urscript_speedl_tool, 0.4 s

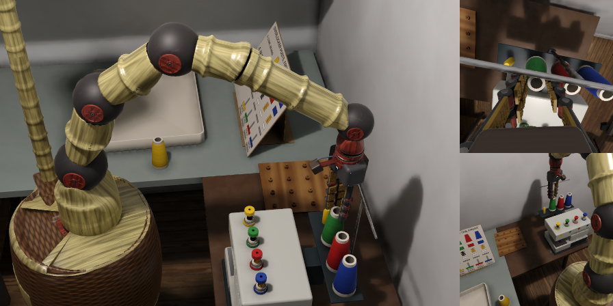R 268 1196 1076, -1 100 1, 34 1 -94, 33. Base. Camera 1521, 0 69 73, 100 0 0

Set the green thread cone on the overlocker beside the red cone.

speedl(in_tool([-0.001, 0.001, 0.028, 0.00, 0.00, 0.00]), a=5)
rq_move(197)
set_base([0.000, 0.000, 0.000])
